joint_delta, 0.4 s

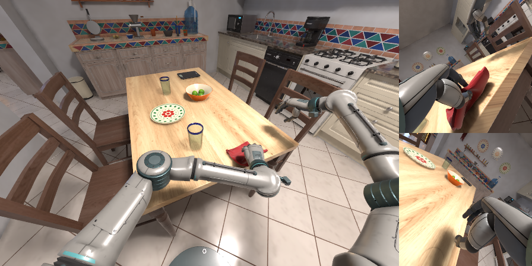R joints 86 64 107 56 -47 -67 -24, 680 -451 135, 25 13 -96, 86 42 28, 45, tips 15 18 122, 21 77 123, 4 77 123, -13 78 119, -28 79 107. L joints 84 -13 80 85 -17 105 -114, 507 -261 41, 53 -8 -85, -84 13 -53, 0, tips 18 -44 121, 21 -60 122, 4 -50 124, -13 -51 120, -27 -61 108. Torso joints 654. Camera 133 -3 545, 73 -3 -69, -4 -100 0

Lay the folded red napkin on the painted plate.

R500500500500500500500499t500500500i500500500m500499500r500500500l500500500 L519513510505505492493500t499491496i500502499m500506497r500500500l500501500
